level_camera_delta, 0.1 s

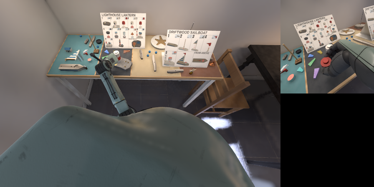R -270 651 645, -51 70 50, 70 0 71, 40, tips 20 26 149, 31 84 150, 8 86 150, -13 50 68. Base. Head 33 63. Camera 788, 0 89 46, 100 0 0

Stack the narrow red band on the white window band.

R548473506500516499485t501516497i499493498m499493498r500500499 B500500500 E499500
